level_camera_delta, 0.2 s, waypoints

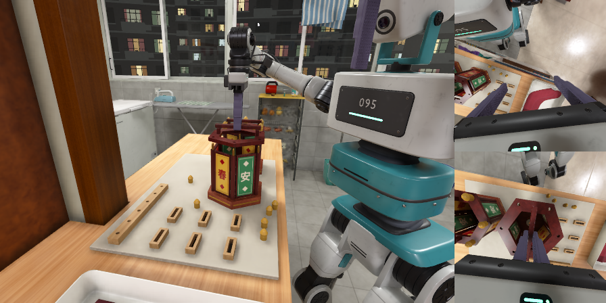R 36 177 741, 0 100 0, -16 0 -99, 12. L 230 -13 323, 0 100 0, 30 0 -95, 128. Base. Camera 442, 0 34 94, 100 -1 0

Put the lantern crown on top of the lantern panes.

R498507500500500500489 L500500500 B499500500
